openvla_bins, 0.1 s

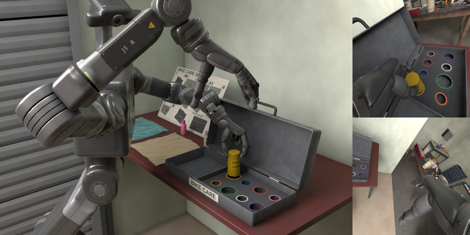R 98 -32 813, 2 94 34, 100 -3 1, 96, tips 15 -12 123, 21 106 124, 4 106 125, -13 107 122, -28 104 102. L 215 136 1428, -3 100 0, -99 -3 16, 37, tips 16 -20 124, 24 -72 125, 6 -72 125, -10 -43 56, -22 -42 51. Base. Camera 736, -2 -94 -34

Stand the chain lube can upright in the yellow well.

128 128 128 128 128 128 255 128 128 128 128 128 128 128 128 128 128 128 128 128 128 128 128 130 129 134 128 128 59 128 128 128 128 128 128 128 128 128 128 128 128 128 128 128 128 128 128
